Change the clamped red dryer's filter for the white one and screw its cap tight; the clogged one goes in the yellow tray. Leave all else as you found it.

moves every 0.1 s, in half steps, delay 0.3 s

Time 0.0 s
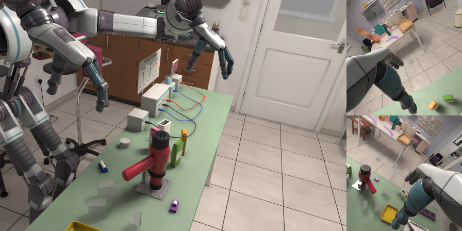C529 R450577399500600499595500469119t521486652i530630654m506630655e319550372 L542586498500600500405500531119t522514652i530370654m506370654e499577611

hold
Le500484507
Le498460515
Le495444522
Le493440523
Le492440521
Le491440520
Le489436516
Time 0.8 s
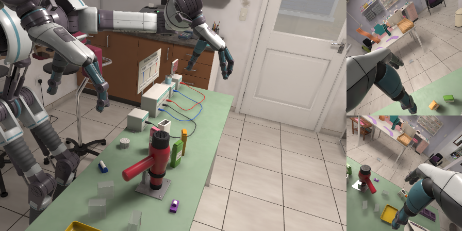C529 R450577399500600499595500469119t521486652i530630654m506630655e318550372 L542586498501600500405500531119t522514652i530370654m506370654e499567615

Le489438512
Le487438513
Le487446510
Re498496501 L500496500e485442507
Le483438506
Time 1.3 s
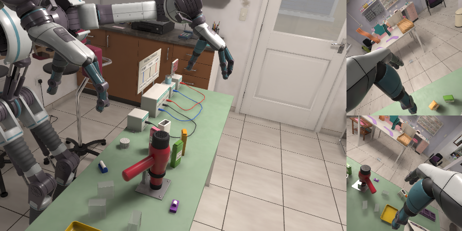C529 R450578399500600500595500469119t521486652i530630654m506630655e319550372 L542587498500600500405500531119t522514652i530370654m506370654e496551618

Le485448502
hold
hold
L501504502
hold
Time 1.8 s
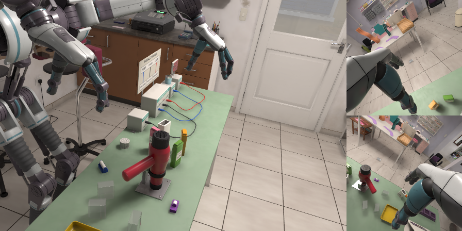C529 R450577399500600499595500469119t521486652i530630654m506630655e318549372 L542586497500600500405500531119t522514652i530370654m506370654e492538619

hold
L486504481500520500500t500499500i500501500m500502500
L469512458500542500500t500495501i500505501m500505500
L455520436500566500500t500492501i500508501m500509500e510524489
L446524421498582501500t500490501i500510501m500510500e513530480
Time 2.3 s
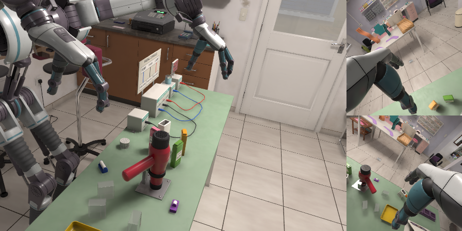C529 R450577399500600499595500469119t521486652i530630654m506630655e318549372 L541586496500600500407500536119t522513652i530371654m506370654e492539619

L440524412498590501500t500490500i500510500m500511500
L437526410498590501500t500489500i500510500m500511500
L437526410497592502500t500493501i500503500m500502500
L437528410497592502500t500499500i500499500m500501500e523560420
L438538409497590502500t500498500i500501500m500502500e521566402
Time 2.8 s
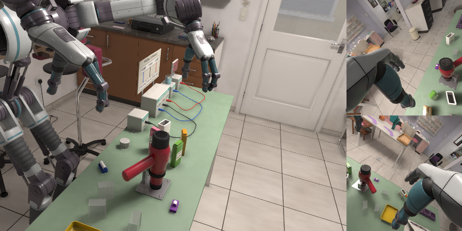C529 R450577400500600499595500469119t521486652i530630654m506630655e318549372 L528592476501600501453499588093t522499653i530386655m506385654e497548611

L437546407498586501500t500493500i500504500e516570386
L439562413499578503500t500481500i500512501m500507500e508572381
L443566420499568503500t499500500i500500499m500501500e499562390
L456566440499550503500i500499499
L469550458500532500500
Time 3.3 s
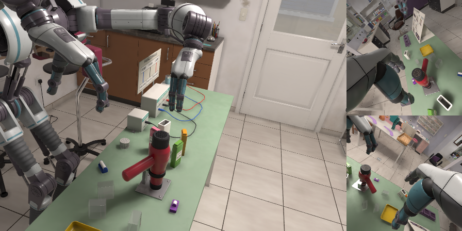C529 R450577399500600499595500469119t521486652i530630654m506630655e318549372 L512603453501600500530500596079t522489654i530391655m506389654e502564586

L486524481i500499500
L494508494500504500500
Lt501501500
hold
L500502500500502500500t501499500i500502500m500502500
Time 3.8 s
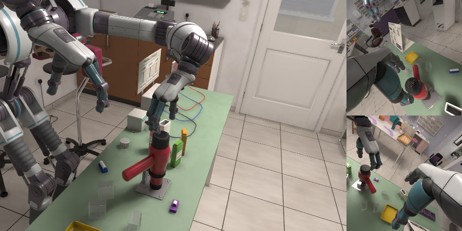C529 R450577399500600499595500469119t521486652i530630654m506630655e318549372 L505614443500600500554500584084t521494653i530389654m506389654e501573572

L497512499500514500500t500496500i500506500m500505500
L496524498500528500500
L494536499500538500500t500496500i500505500m500505500e493526462
L494542499500540500500t500497500e492524460
L496548498500528500500t500497500e493522474
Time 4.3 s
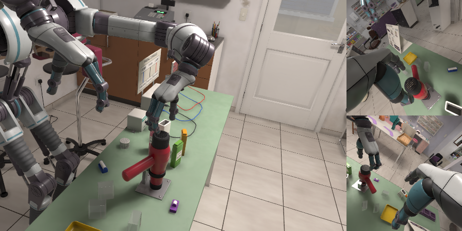C529 R450577399500600499595500469119t521486652i530630654m506630655e318549372 L505616443500600500562500578077t522492654i530394654m506393654e501576569

L497552499500514500500t500496500i500504500m500502500
L498548501t500501500i500501500m500501500
L498538501t500499500i500501500
L500524500i500498500
hold
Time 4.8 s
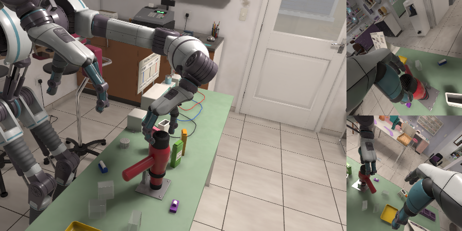C529 R450577399500600499595500469119t521486652i530630654m506630655e318549372 L504628443500600499577501563069t522487653i530398654m506397654e499583563

Li500499500
hold
Lt500499500i500502500m500502500
Lt500495500i500506500m500505500
Lt500492500i500509500m500508500
Lt500489500i500510500m500510500
Lt500489500i500511500m500511500
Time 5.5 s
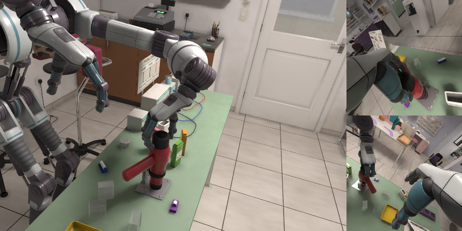C529 R450577399500600499595500469119t521486652i530630654m506630655e318549372 L504631443500600499577501564069t522487653i530398654m506398655e499584563

Lt500499500i500501500m500499500
Lt501489498i500505499m500500499
Lt501478495i500512497m500503498
L499500498500496500500t502471494i500516497m500507498
L497498499500470500500t502473494
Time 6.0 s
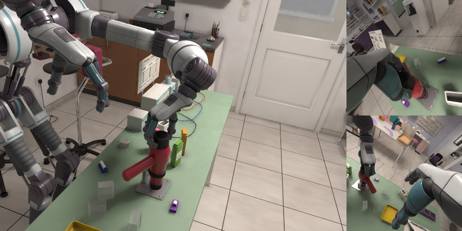C529 R450577399500600499595500469119t521486652i530630654m506630655e318549372 L504631443500600499577501564054t522481654i530407655m506407655e499584563

L496498498502442499500t502470493i499520496m500510498e513478558
L498498497500426500500t505470493e515454569
L498498497500422500500
L499498498497422499500t507469493m500508498
L499498498497428499500e504440540
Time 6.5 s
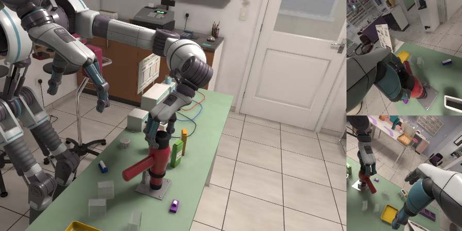C529 R450577400500600500595500470119t521486652i530630654m506630655e318550372 L504631443500600501557499582050t518479653i531409654m506409654e501580573

L497498499500434500500
L496498498500436500500e499458510
L494500499499432498500e501506509
L494498499501430497500e501552494
L496498498502428499500e499560479
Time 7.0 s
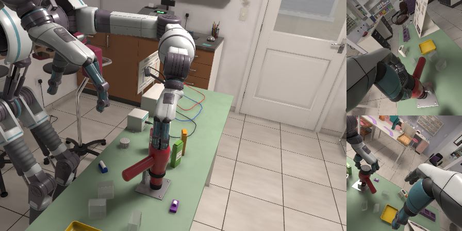C529 R450577399500600499595500469119t521486652i530630654m506630655e318549372 L504631442499600500495500600049t521479653i530409654m505409654e502566582

L498500497502422499500
L495498496502414499500
L495500496503406498500e491492425
L497500495503400498500
L498498497504394500500e479496391
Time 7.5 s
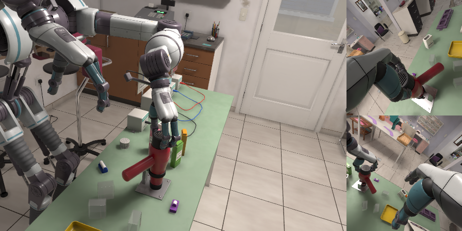C529 R451577400500600499595500469119t521486652i530630654m506630655e318549372 L504631442499600499434500575049t521478653i530408655m505409654e502575576

L498498497504392500500e472498383
L495500496504392500500e465462380
L495500496506392501500e456418381
L498498497506392501500e452428389
L498498497506392501500e453476402
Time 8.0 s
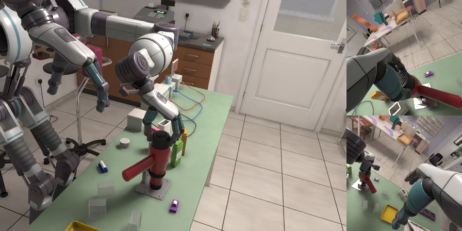C529 R450577400500600499595500469119t521486652i530630654m506630655e318549372 L505631442500600498400500491049t521478653i530408655m505408654e497572551

L498498497504392502500e452478408
L498498497502392503500e449458414
L498498497501408502500e455458436
L498498497501438502500e471480457
L496500498502460503500t504472494i499522495m501510498e474472469
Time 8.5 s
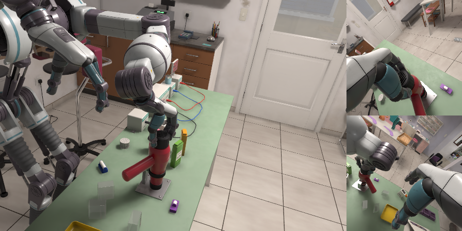C529 R450577400500600499595500469119t521486652i530630654m506630655e318549372 L505631442501600500453500412049t522477653i530407655m505408654e485559527

L496500498500466504500e457428461
L498498497499468503500e443408453
Re500498500 L498498497498480501500e458442467
L500498496
Lt501472494
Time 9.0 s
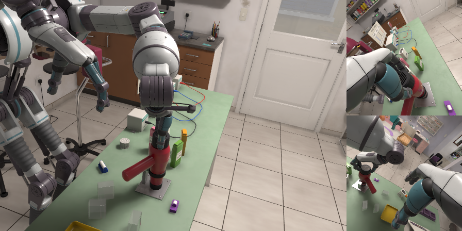C529 R451578400500600499595500469119t521486652i530630654m506630655e318549372 L505631442500600501501501400049t523477653i530407655m505408654e475545516

hold
Lt500480496i499516497m501507498
Lt501494499i500505499m500502499
L502498499500500500500t501500500i500499500m500499500
Lt501501500
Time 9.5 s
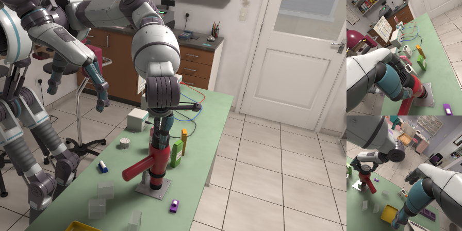C529 R450577400500600499595500469119t521486652i530630654m506630655e318549372 L505631442500600501507501400049t523477653i530407655m505408654e473543514

L503500501498498501500i500499500
L504500502t501501500m500499500
L505500504501506502500t500503500i500497500m500497500
L503500501501532502500t500507500i500494500m501493500e511500514
L500502500500562500500t499509500i500493500m501492500e530506533
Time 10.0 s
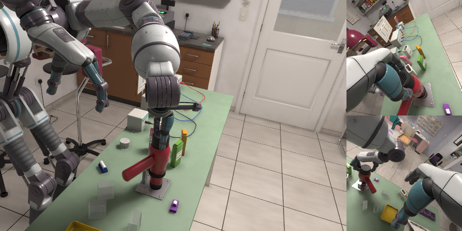C529 R450577399500600499595500469119t521486652i530630654m506630655e318549372 L505631442501600500508500400053t524479653i530404655m505406654e474543515

L499502498500586500500t498506500i500496500e549520556
Re502504499 L499500498500600500500t498502500e561540575
L499500498498604501500t499499500e568558587
L499498498497604499500e562548591
L497504499497606499500
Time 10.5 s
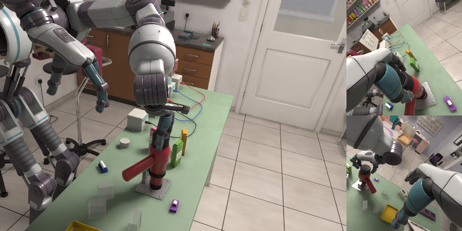C529 R450578399500600500595500469119t521486652i530630654m506630655e319550372 L506631442500600501461501408070t522488653i530398655m506398654e482547526

L496498498497606499500e543498598
L496498500498606501500
L497500502498606501500e535498605
L499500503498606501500
L498500504497604502500e526506606
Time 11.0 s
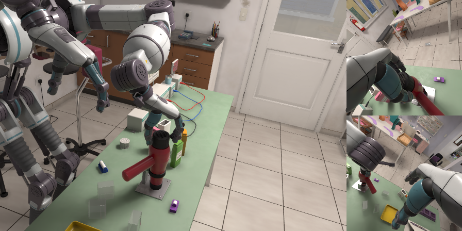C529 R450577399500600500595500470119t521486652i530630654m506630655e319550372 L505631441500600501402501480069t522487653i530398655m506397654e494552550

L498500504497598502500
L498500504497594502500e516516582
L499502503497584502500
L501500502497574502500
L501500502498568504500e506520532
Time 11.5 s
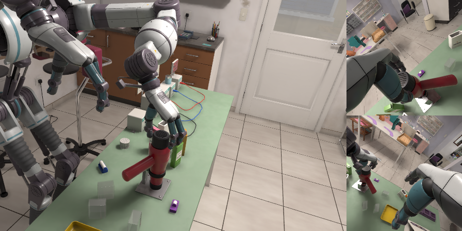C529 R450577400500600500595500470119t521486652i530630654m506630655e319550372 L505631442501600501425500566069t522487653i530398655m506397654e500553573

L501500502498564504500
L501498502497562502500
L501502502499562503500e507568507
L503500501499564503500e506600494
L500504500499570503500e501628478
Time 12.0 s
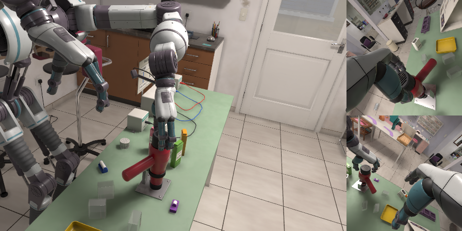C529 R450577399500600499595500469119t521486652i530630654m506630655e319550372 L504630442501600500481500598069t522487653i530398655m506397654e501559581

L501504502501574502500e493612459
L502504503501578502500
L501500502501586502500e486532421
L498502501501592502500
L499500498501586502500
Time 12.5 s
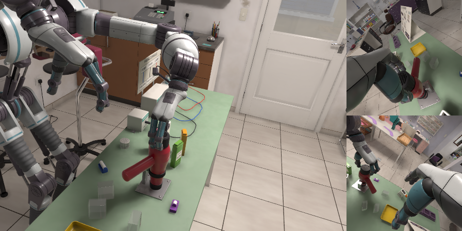C529 R451577400500600499595500469119t521486652i530630654m506630655e319550372 L505631443501600499542500591069t522487653i530398655m506397654e501584574

L500502500503570501500e480492416
L500500500503540501500
hold
hold
hold
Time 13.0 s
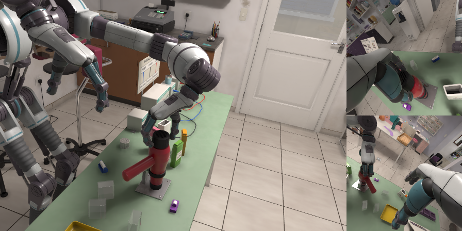C529 R450578399500600499595500469119t521486652i530630654m506630655e319550372 L505631443500600498591501542069t522487653i530398655m506397654e497585555

hold
L500500500m500501500
L499500503502498499500t499496500i500504500m500504500
Lt499492500i500508500m500508500
L498500504500498500500t500489500i500510500m500510500
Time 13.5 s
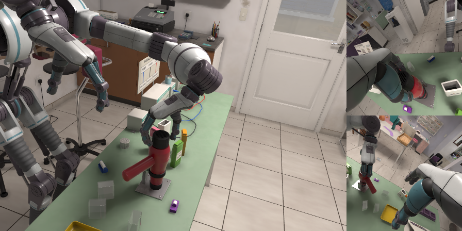C529 R450577399500600499595500469119t521486652i530630654m506630655e319550372 L505631443499600499592501540069t522487653i530398655m506397654e497585554

Lt500489500i500511500m500511500
L500500500500496500500t500490500i500505500m500499500
L502500499500496500500t501497499m500502499
L501502502500492500500t501486497i499509498m500505498
L500502500500472500500t502476494i499517496m500511497
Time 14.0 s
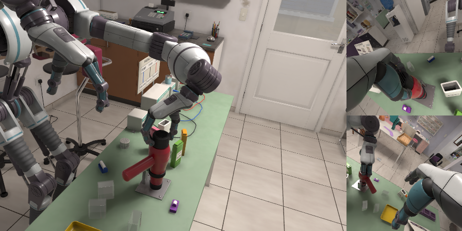C529 R450577399500600499595500469119t521486652i530630654m506630655e319550372 L504631444500600500591500541052t521479654i530408655m506406655e497585556

L499500498500448500500t502472493i499519495m501511497
L500500500500426500500t502471493i499520495m501512497e518494581
L499498498499414498500e520472592
L499498498497414499500i499520496e516454586
L502498499497420499500
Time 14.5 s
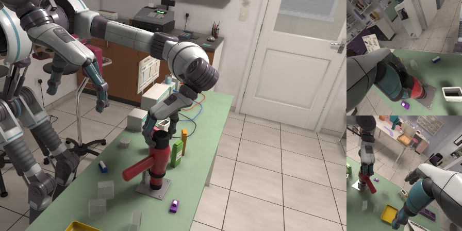C529 R450578399500600500595500469119t521486652i530630654m506630655e319550372 L504631444500600501576500565049t522477653i530409654m506406654e500585566

L502498499497426499500
L502500499497430499500e504446540
L502500499498432501500e502458522
L502498499500432500500e501488509
L502498499499430498500
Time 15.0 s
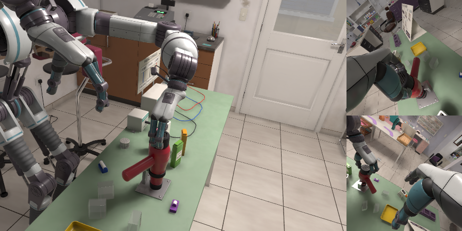C529 R450577399500600500595500469119t521486652i530630654m506630655e319550372 L503631443500600500514500599049t522477653i530409655m506407654e502573581

L502500499501428497500
L502500499502426499500
L503500498502420499500
L504500500502410499500e492482439
L504500500503402498500
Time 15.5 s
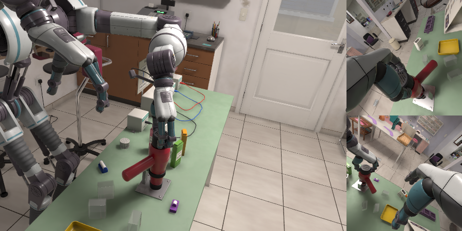C529 R450577399500600499595500469119t521486652i530630654m506630655e319550372 L503631442499600499452500588049t522477653i530408655m506406654e502569580

L504500500503398498500e482488403
L504500500503396498500
L504500500504396500500e471502389
L504500502504396500500e463470388
L502500503504394500500e454436389
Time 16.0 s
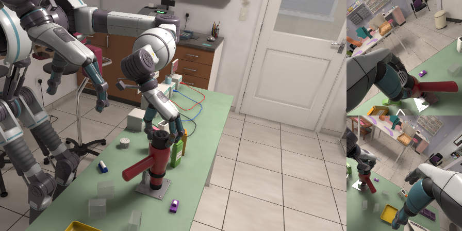C529 R450577399500600499595500469119t521486652i530630654m506630655e319549372 L504630441500600498402500521049t522477653i530409655m506407654e499568559

L502500503504394500500e455460401
L502498503506396501500e458502411
L502500503504396502500t500470493m500510498e457492421
L500500504503398501500e453464425
L500498504502418499500e463468445
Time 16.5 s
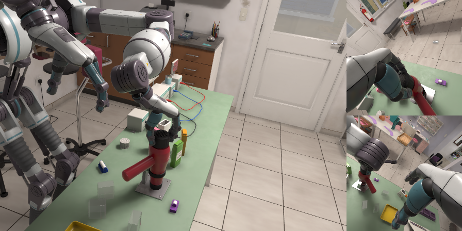C529 R450578399500600499595500469119t521486652i530630654m506630655e319549372 L506630442501600499427500432049t523478653i530409655m506407654e490562534

L499498503501444502500e476482465
L498500504501462502500e476466473
L497502502501468502500e456426459
L498500501500474500500e447414457
L498498501500486500500
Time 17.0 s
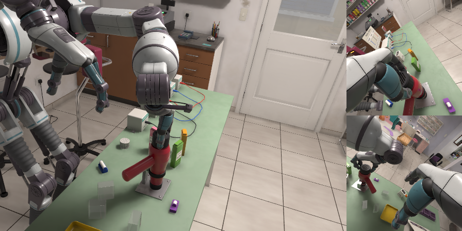C529 R450578399500600499595500469119t521486652i530630654m506630655e319550372 L506630443500600500492500400049t522478653i530409655m505407654e481554521

Le490484492
hold
hold
L498498501500500500500t500482497i500512498m501506499
Lt500497500i500502500m500501500
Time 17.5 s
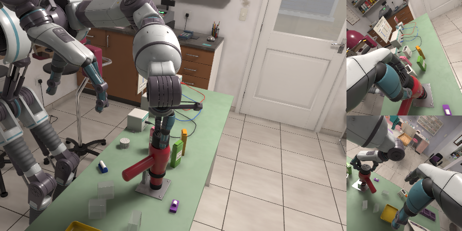C529 R450578399500600500595500469119t521486652i530630654m506630655e318549372 L506630443500600501507501400049t521478653i530409655m505407654e474543515

L497500499500500500500t500501500i500499500m500499500
Re498500501 Le496496498
L499500498500498500500i500499500m500499500
L499498498500502500500t500501500i500499500m500499500
L499498498500528500500t500503500i500496500m500496500e510496515
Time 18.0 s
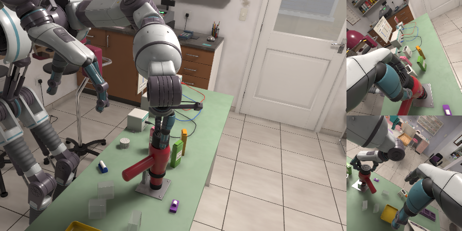C529 R450577399500600499595500469119t521486652i530630654m506630655e318549372 L506630443500600501508501400053t522480653i530408655m505406655e474543515

L499502498500558500500t500507500i499491500m500492500e526502533
L499502498498584501500i499489499m501491499e548518555
Re500500500 L499500498498598501500t500504500i500494500m501496500e561538575
L497502499500604500500i500499500e568558587
L499498498497604499500e564552595
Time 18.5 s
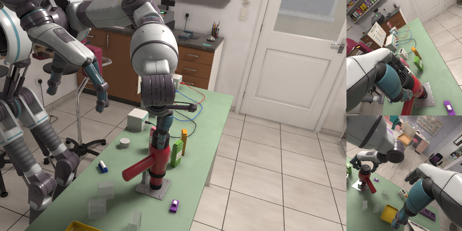C529 R450577399500600500595500469119t521486652i530630654m506630655e318549372 L506630442500600501480501402063t522484653i530401655m505400655e478544521

L499502498497604499500
L497498499497606499500t500499500
L494500501497606499500
L495500503497606499500
L500500504497604502500
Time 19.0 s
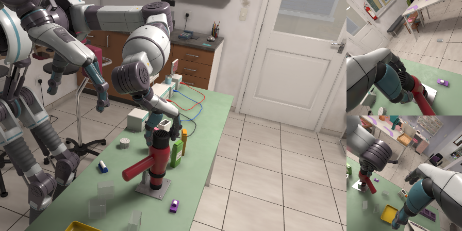C529 R451577399500600500595500470119t521486652i530630654m506630655e318550372 L505630442500600501409500459069t522487653i530398655m506398655e492551543

L500502504497604502500e529512611
L500502504497600502500
L498500504497594502500e517518588
L499500503497584502500
L501500502497574502500e508518551
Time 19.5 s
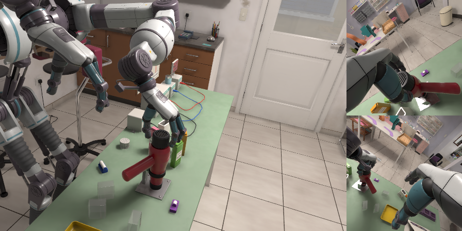C529 R450577399500600500595500470119t521486652i530630654m506630655e318550372 L504630442501600502414500551068t522486653i530398655m506398655e499552569

L502500503498568504500
L504500502498564504500
L504500502498562504500
L504502502498562504500
L501500502499564503500e505592497
